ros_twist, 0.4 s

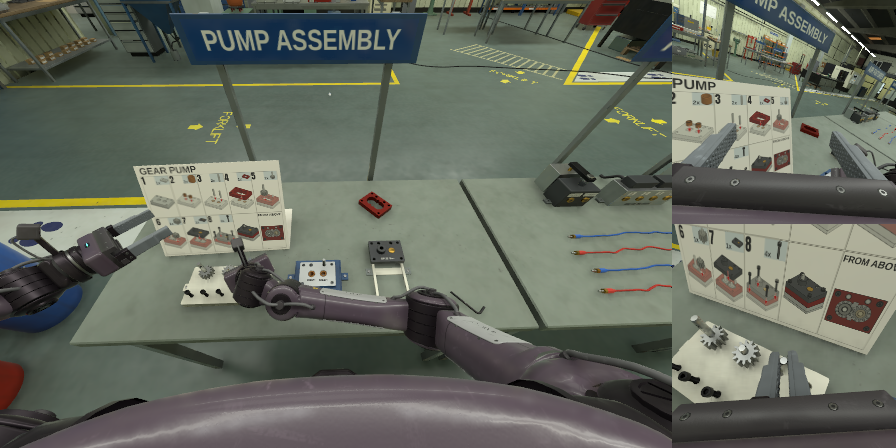R 459 247 86, 64 39 -66, 51 -86 -1, 9. L 457 393 281, 75 -66 -7, -63 -74 24, 110. Base. Camera 130 2 674, 62 -3 -78, -4 -100 0

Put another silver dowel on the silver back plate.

right_twist: {linear: {x: 0.015, y: -0.207, z: 0.038}, angular: {x: 0.00, y: 0.00, z: -0.11}}
right_gripper: {position: 0.000}
left_twist: {linear: {x: 0.000, y: -0.001, z: 0.000}, angular: {x: 0.00, y: 0.00, z: 0.00}}
left_gripper: {position: 0.110}
cmd_vel: {linear: {x: 0.000, y: 0.000}, angular: {z: 0.000}}
